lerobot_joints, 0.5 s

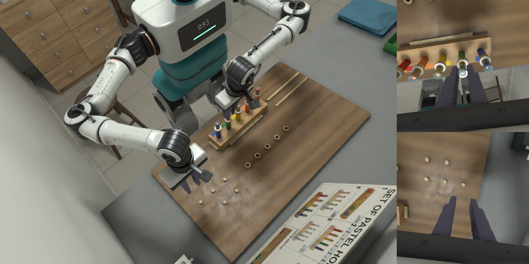R joints 98 58 -88 89 -86 98 -153, 493 -359 175, 0 0 -100, 6 -100 0, 28. L joints 94 -3 -85 79 106 -96 86, 364 -91 166, -22 -2 -98, 6 -100 0, 18. Torso joints 339. Base. Camera 809 -448 970, -48 24 -84, 62 77 -14
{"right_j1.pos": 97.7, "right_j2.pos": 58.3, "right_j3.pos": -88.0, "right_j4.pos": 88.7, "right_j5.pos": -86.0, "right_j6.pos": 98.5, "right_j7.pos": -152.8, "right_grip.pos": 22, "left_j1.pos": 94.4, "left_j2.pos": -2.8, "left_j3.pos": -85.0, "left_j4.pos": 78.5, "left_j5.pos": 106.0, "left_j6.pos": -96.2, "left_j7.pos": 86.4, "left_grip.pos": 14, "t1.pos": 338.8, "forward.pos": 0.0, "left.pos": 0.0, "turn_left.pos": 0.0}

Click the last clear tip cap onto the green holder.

{"right_j1.pos": 97.7, "right_j2.pos": 58.3, "right_j3.pos": -88.0, "right_j4.pos": 88.7, "right_j5.pos": -86.0, "right_j6.pos": 98.5, "right_j7.pos": -152.8, "right_grip.pos": 22, "left_j1.pos": 95.2, "left_j2.pos": -2.0, "left_j3.pos": -86.4, "left_j4.pos": 84.8, "left_j5.pos": 102.0, "left_j6.pos": -93.5, "left_j7.pos": 90.9, "left_grip.pos": 8, "t1.pos": 338.7, "forward.pos": 0.0, "left.pos": 0.0, "turn_left.pos": 0.0}
